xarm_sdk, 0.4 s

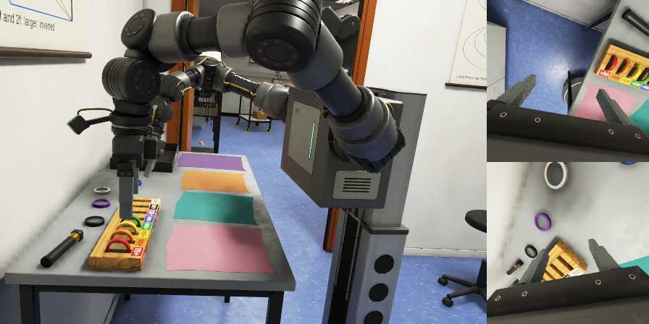R 584 -228 100, 29 22 -93, -63 -68 -36, 73. L 560 327 212, 0 0 -100, 0 -100 0, 110. Base. Camera 499 1008 464, -19 -95 -25, -98 18 9
right.set_servo_cartesian([583.8, -228.1, 99.6, -158.7, -3.4, -44.0])
right.set_gripper_position(561)
left.set_servo_cartesian([559.7, 326.6, 212.4, 180.0, 0.0, 0.0])
left.set_gripper_position(850)
base.move(0.0, 0.0, 0.0)

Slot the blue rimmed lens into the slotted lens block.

right.set_servo_cartesian([584.7, -282.8, 94.7, -160.2, -15.8, -33.9])
left.set_servo_cartesian([559.7, 326.7, 212.5, 180.0, 0.0, 0.0])
